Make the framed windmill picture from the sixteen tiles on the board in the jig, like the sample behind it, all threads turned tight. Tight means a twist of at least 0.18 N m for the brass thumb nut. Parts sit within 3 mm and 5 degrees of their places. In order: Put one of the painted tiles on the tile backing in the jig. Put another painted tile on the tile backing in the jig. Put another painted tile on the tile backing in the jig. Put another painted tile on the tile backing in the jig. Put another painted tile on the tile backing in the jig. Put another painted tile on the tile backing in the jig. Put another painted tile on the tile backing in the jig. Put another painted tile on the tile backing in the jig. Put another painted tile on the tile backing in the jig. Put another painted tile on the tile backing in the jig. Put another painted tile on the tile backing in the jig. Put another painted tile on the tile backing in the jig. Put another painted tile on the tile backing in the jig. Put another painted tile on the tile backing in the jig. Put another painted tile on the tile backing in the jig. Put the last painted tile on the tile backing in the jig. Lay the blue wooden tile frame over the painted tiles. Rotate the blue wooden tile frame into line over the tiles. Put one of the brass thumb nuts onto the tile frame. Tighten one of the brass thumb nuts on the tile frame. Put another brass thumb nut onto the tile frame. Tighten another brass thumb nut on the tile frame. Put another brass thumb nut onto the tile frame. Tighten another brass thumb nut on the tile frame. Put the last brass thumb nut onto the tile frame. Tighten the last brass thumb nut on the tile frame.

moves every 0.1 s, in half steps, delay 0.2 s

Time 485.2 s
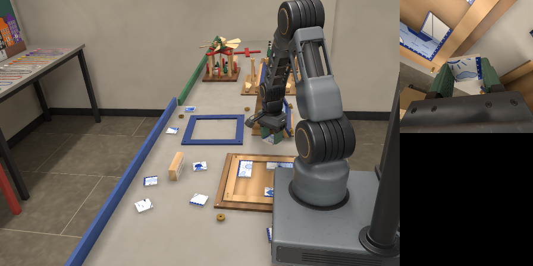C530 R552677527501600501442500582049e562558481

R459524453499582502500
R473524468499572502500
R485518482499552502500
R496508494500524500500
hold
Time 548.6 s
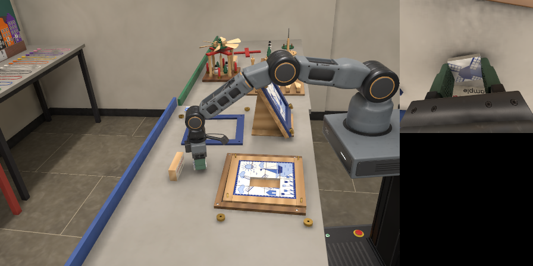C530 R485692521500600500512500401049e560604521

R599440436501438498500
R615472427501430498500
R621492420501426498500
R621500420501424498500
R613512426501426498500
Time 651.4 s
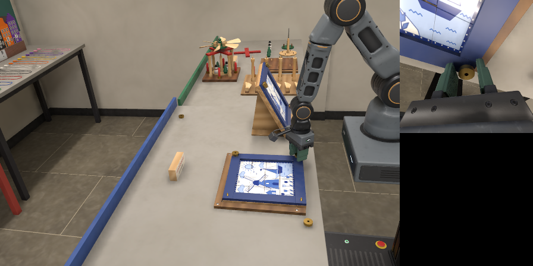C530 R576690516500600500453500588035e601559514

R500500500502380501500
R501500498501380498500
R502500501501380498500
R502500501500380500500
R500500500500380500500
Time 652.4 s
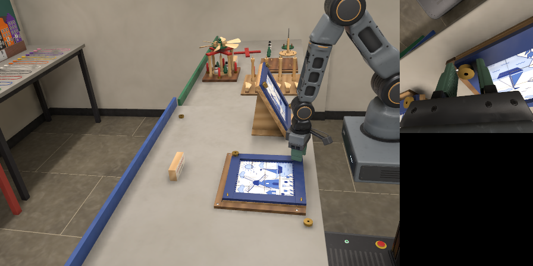C530 R576690516499600500458500409035e601559514

R500500500500380500500
R500500500502380501500
R499500502502380501500
R499500502503380499500
R500500500501380498500
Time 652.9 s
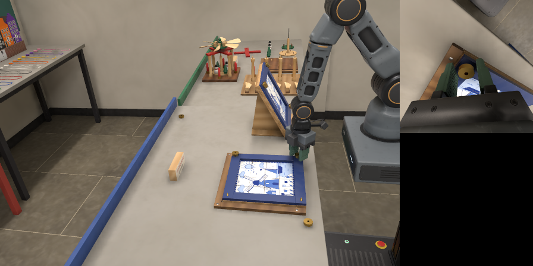C530 R576690516500600500564500423035e601559514

R500500500500380500500
R500500500500380500500
R500500500502380501500
R498500499502380501500
R498500499501380498500
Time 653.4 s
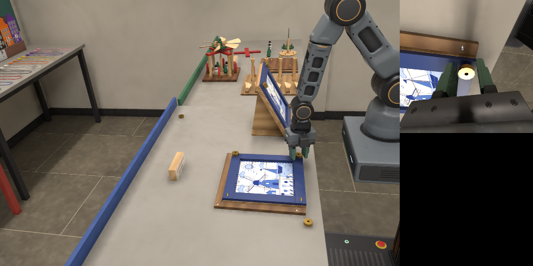C530 R576690516500600500597500523035e601559514

R500500500501388498500
R500500500500430500500
hold
hold
R500500500500500500500
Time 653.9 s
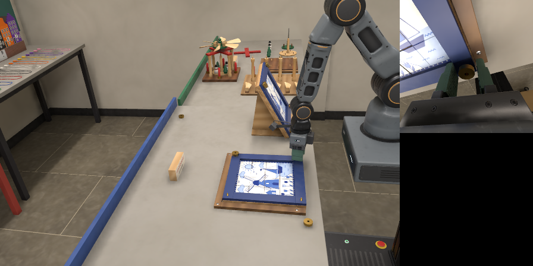C530 R576690516500600500536500593035e601559514

hold
R500500500500500500489
hold
hold
hold
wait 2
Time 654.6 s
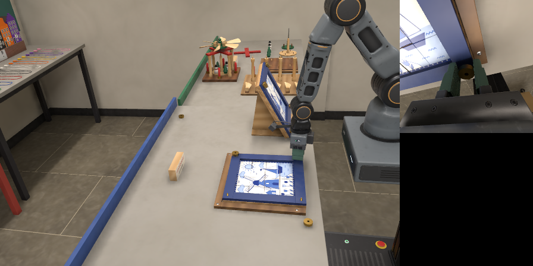C530 R576690516500600500535500594026e601559514

R500500500500508500500
R500500500500550500500
R500500500500594500500
R500500500499614502500
R500500500499620502500
R500500500498622499500
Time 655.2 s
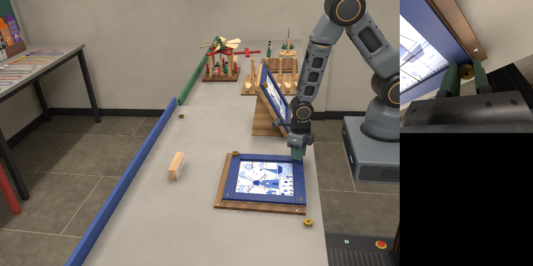C530 R576690516500600500565500576026e601559514

R500500500498620499500
R500500500500620500500
R500500500499620502500
R500500500499620502500
R500500500500620500500
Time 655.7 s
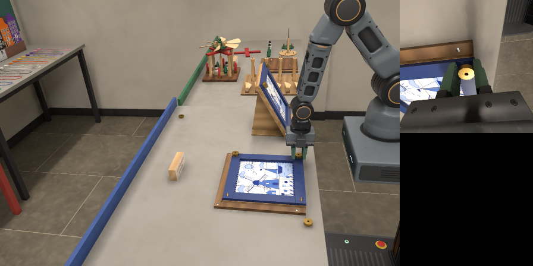C530 R576690516500600500597500475026e601559514

R498500499498620499500
R498500499497620501500
R498500499499618502500
R498500499500620500500
R498500499500620500500
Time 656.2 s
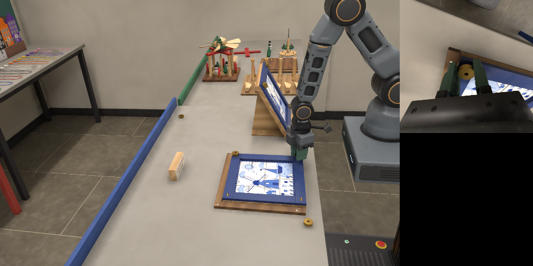C530 R577690516500600500520500402026e601559514

R498500499499620502500
R498500499499620502500
R498500499499620502500
R498500499497620501500
R498500499497620501500
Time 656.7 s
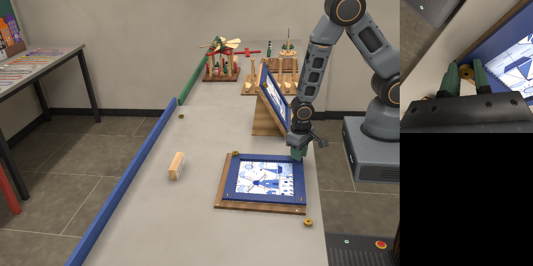C530 R576690516500600500421500439026e601559514

R497500501500620500500
R499500502500620500500
R499500502499620502500
R499500502499620502500
R499500502500618500500
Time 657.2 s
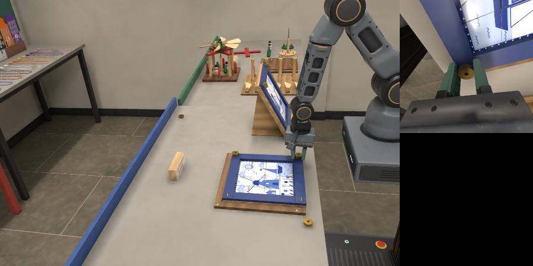C530 R576690516500600500410500544026e601559514

R499500502500610500500
R500500500499570502500
R500500500499528502500
hold
hold
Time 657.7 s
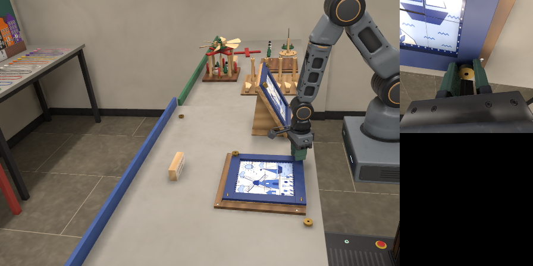C530 R576690516500600500485500599026e601559514

R500500500500498500509
hold
hold
hold
hold
hold
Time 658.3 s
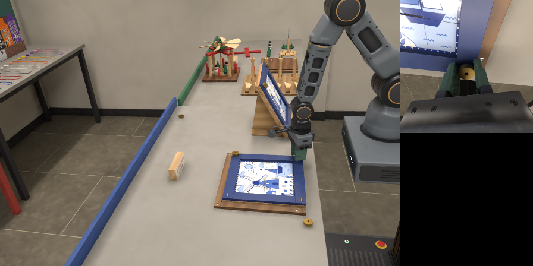C530 R576690516499600500487500599032e601559514

R500500500500492500500
R500500500501452498500
R500500500501406498500
R500500500500384500500
R500500500500382500500
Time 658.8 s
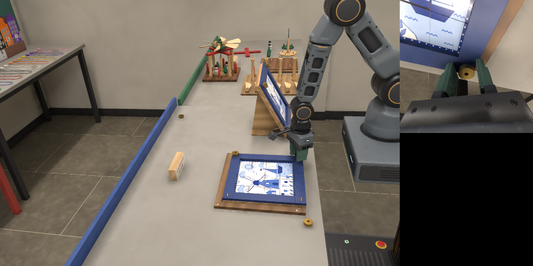C530 R576690516500600500463500593035e601559514

R500500500500380500500
R500500500500380500500
R502500501502380501500
R502500501502382501500
R500500500501382498500
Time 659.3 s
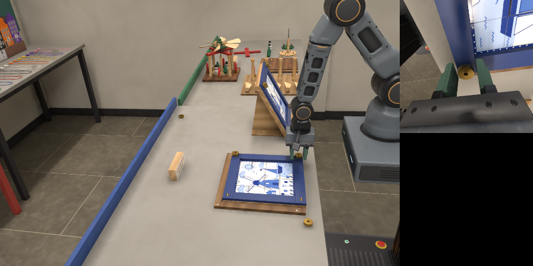C530 R576690516500600500400500508035e601559514

R500500500501380498500
R500500500500380500500
R502498501500380500500
R502498501502380501500
R500500500502380501500
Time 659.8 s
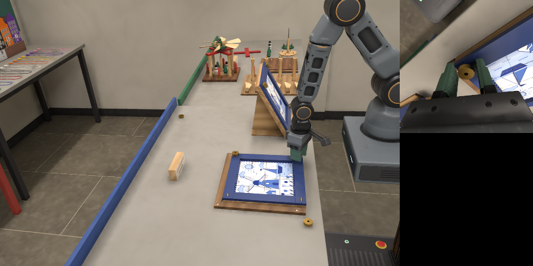C530 R576690516500600500448500414035e601559514

R500500500501380498500
R499500502501380498500
R499500502502380501500
R500500500502380501500
R500500500501380498500
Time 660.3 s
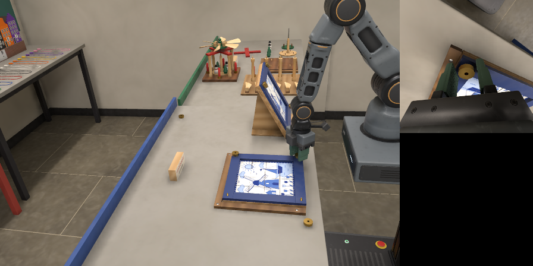C530 R576690516500600500554500416035e601559514

R497500501501380498500
R497500501500380500500
R500500500500380500500
R500500500500380500500
R500500500502380501500
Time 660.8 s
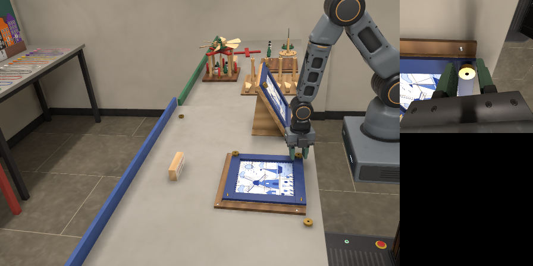C530 R576690516500600500599500512035e601559514

R500500500502380501500
R500500500500388500500
R500500500500430500500
R500500500
R500500500500496500500
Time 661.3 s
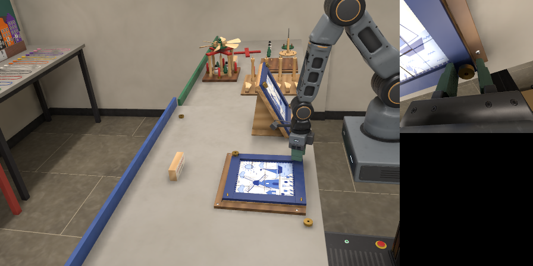C530 R576690516500600500539500592035e601559514

hold
R500500500
R500500500500500500489
hold
hold
hold
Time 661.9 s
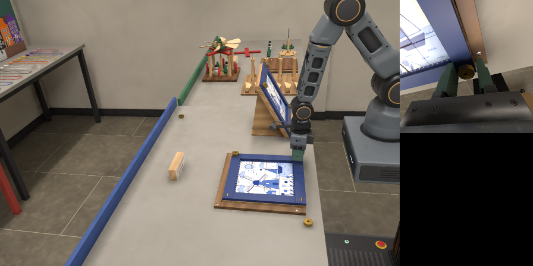C530 R576690516500600500534500594035e601559514

R500500500500510500500
R500500500500550500500
R500500500500594500500
R500500500498616499500
R500500500498620499500
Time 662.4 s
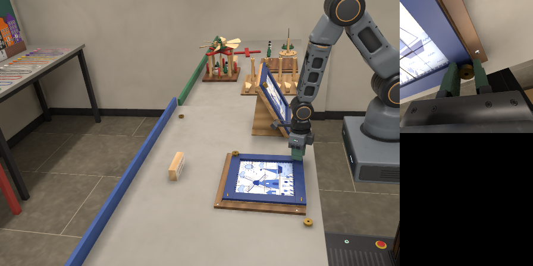C530 R576690516500600500557500582026e601559514

R500500500500620500500
R500500500500620500500
R501500498499620502500
R501500498499620502500
R501500498500620500500
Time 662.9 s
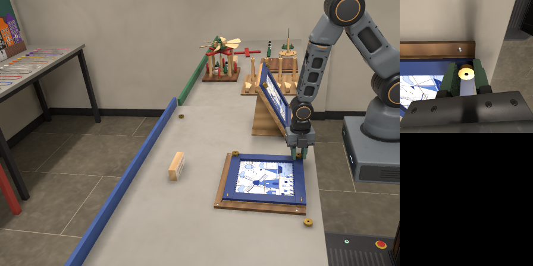C530 R576690516500600500599500486026e601559514

R501500498498620499500
R501500498497620501500
R498500499499620502500
R498500499500620500500
R498500499498620499500
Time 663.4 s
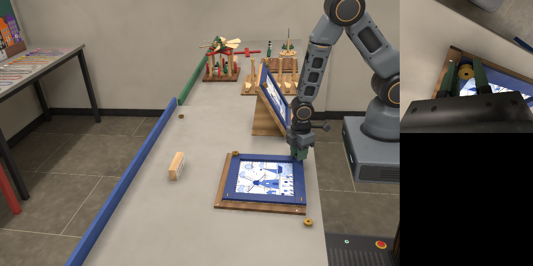C530 R576690516500600500531500405026e601559514

R498500499497620501500
R498500499499620502500
R498500499500620500500
R498500499500620500500
R498500499499620502500
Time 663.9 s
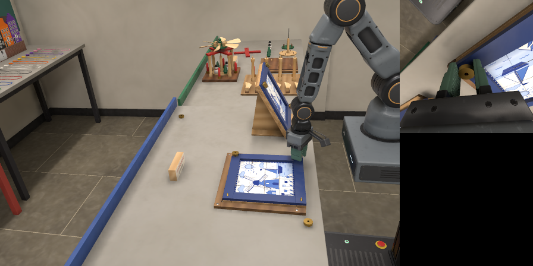C530 R576690516500600500428500431026e601559514

R498500499499620502500
R498500499497618501500
R498500499497620501500
R498500499500620500500
R500500500500620500500
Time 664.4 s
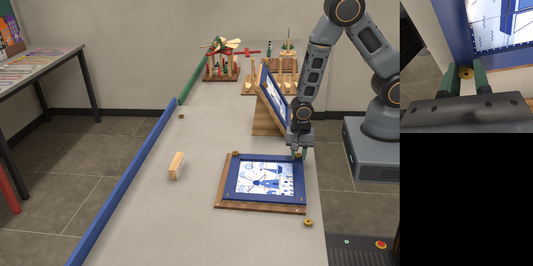C530 R576690516500600500406500534026e601559514

R500500500499620502500
R500500500499612502500
R500500500500570500500
R500500500500526500500
hold
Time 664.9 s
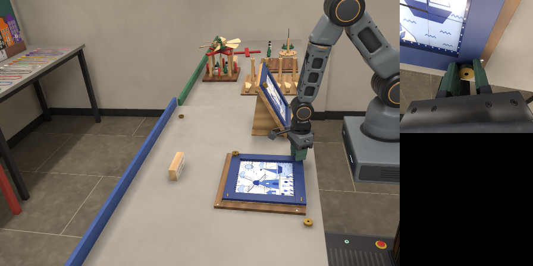C530 R576690516500600500482500598026e601559514

hold
R500500500500498500509
hold
hold
hold
hold
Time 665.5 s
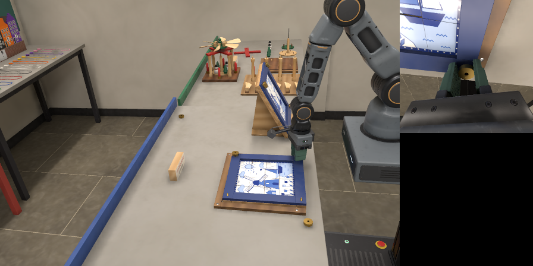C530 R576690516500600500487500599026e601559514

hold
R500500500500492500500
R500500500500452500500
R500500500500406500500
R500500500501384498500
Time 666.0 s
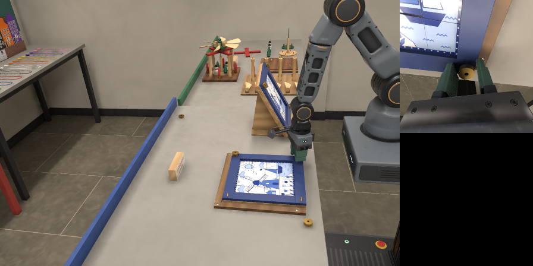C530 R576690516500600500485500599035e600559514

R500500500501380498500
R501500498500380500500
R503500499500380500500
R502498501502380501500
R500500500502382501500
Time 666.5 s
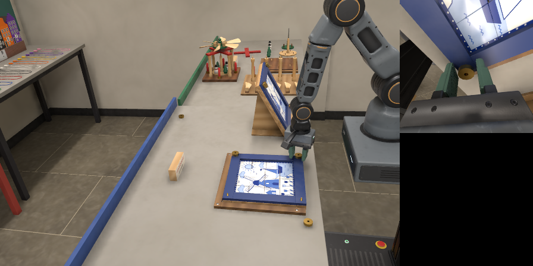C530 R576690516500600500408500540035e600559514

R500500500501380498500
R500500500501380498500
R499500502500380500500
R500500500500380500500
R500500500500382500500
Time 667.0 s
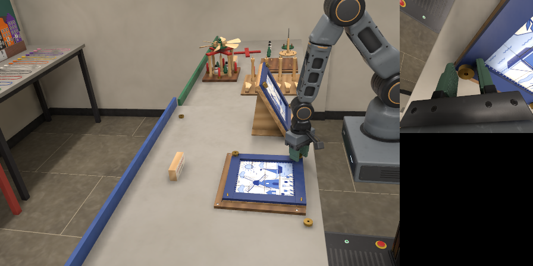C530 R576690516500600500424500436035e601559514

R500500500503380499500
R501500503503380499500
R499500502500380500500
R499500502500382500500
R500500500500380500500
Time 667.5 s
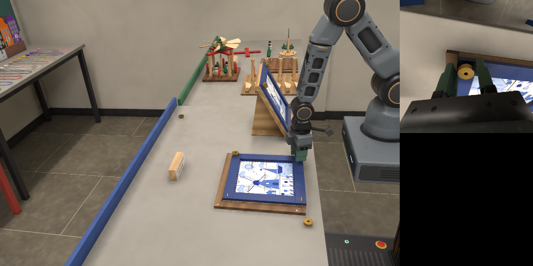C530 R576690516500600501524501403035e601559514

R500500500501380498500
R500500500502380501500
R500500500502380501500
R500498500500378500500
R498500499501380498500
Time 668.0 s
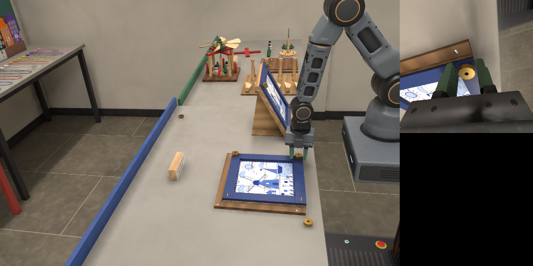C530 R576690516500600500598500478035e600559514

R497500501502382501500
R500500500500380500500
R500500500500388500500
R500500500500430500500
R500500500500474500500
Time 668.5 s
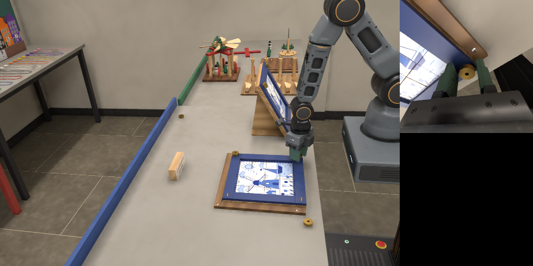C530 R576690516500600500562500578035e601559514

hold
hold
R500500500500502500489
hold
hold
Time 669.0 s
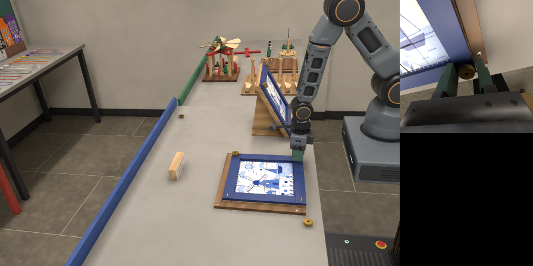C530 R576690516500600500535500594035e601559514

hold
hold
hold
R500500500500508500500
R500500500500548500500
R500500500500594500500
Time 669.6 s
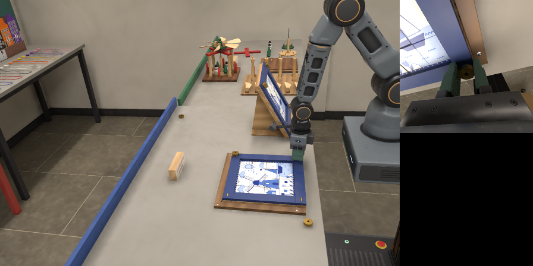C530 R576690516500600500535500594026e601559514

R500500500500616500500
R500500500500620500500
R500500500500620500500
R500500500499620502500
R500500500499620502500
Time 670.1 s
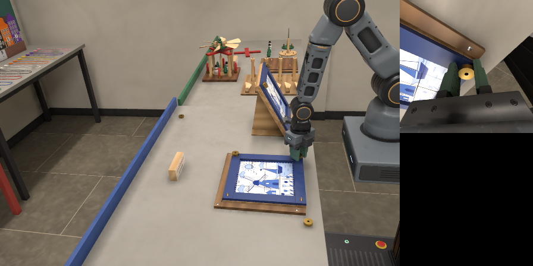C530 R576690516500600500591500541026e600559514

R500500500497620501500
R500500500497620501500
R500500500500620500500
R500500500500620500500
R500500500500620500500
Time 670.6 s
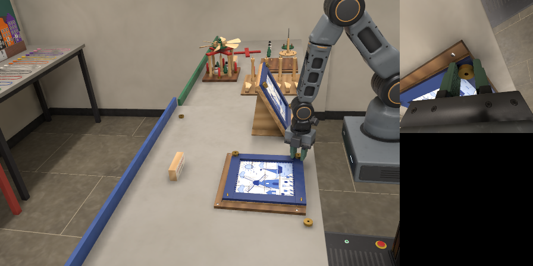C530 R576690516500600500576500435026e601559514

R498500499497620501500
R498500499497620501500
R498500499500620500500
R498500499500620500500
R498500499499620502500
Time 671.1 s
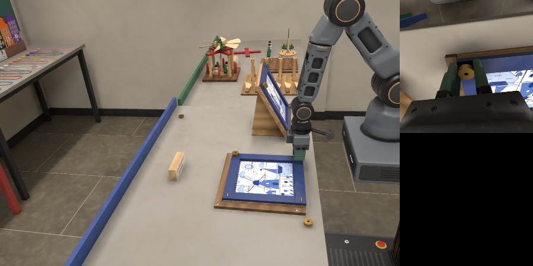C530 R576690516500600500476500403026e600559514

R498500499499620502500
R498500499499620502500
R498500499497620501500
R498500499497620501500
R500500500500620500500
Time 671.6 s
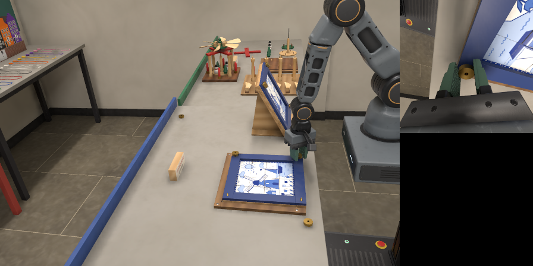C530 R576690516500600501402500479026e600559514

R500500500500620500500
R500500500499620502500
R500500500499620502500
R500500500500612500500
R500500500500570500500
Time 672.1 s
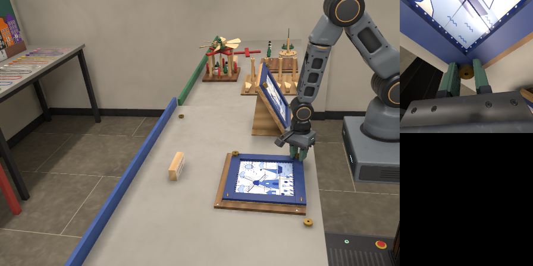C530 R576690516500600500438500579026e600559514

hold
hold
hold
R500500500500500500509
hold
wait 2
